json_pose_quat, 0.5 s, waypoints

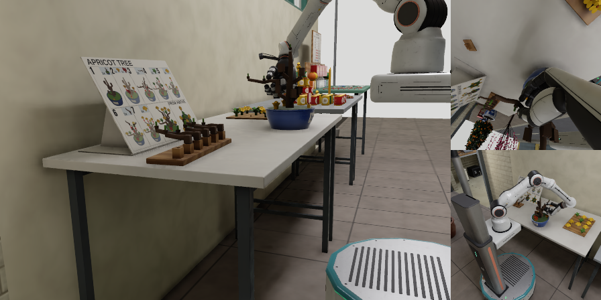R 572 -111 917, -1 100 0, -8 0 -100, 14, tips 22 47 176, 34 83 178, 8 82 177, -14 61 80, -31 59 72. Base. Camera 128 1374 945, 39 -90 -19, -92 -39 -2
{"arm": {"position": [0.572, -0.111, 0.917], "rotation": [0.706, -0.707, 0.024, 0.031], "gripper": 0.014, "thumb": [0.022, 0.047, 0.176], "index": [0.034, 0.083, 0.178], "middle": [0.008, 0.082, 0.177], "ring": [-0.014, 0.061, 0.080], "little": [-0.031, 0.059, 0.072]}, "base": [0.000, 0.000, 0.000]}

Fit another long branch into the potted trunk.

{"arm": {"position": [0.574, -0.154, 0.924], "rotation": [0.705, -0.708, 0.028, 0.038], "gripper": 0.037, "thumb": [0.021, 0.037, 0.176], "index": [0.034, 0.095, 0.178], "middle": [0.008, 0.095, 0.178], "ring": [-0.014, 0.058, 0.091], "little": [-0.030, 0.054, 0.082]}}
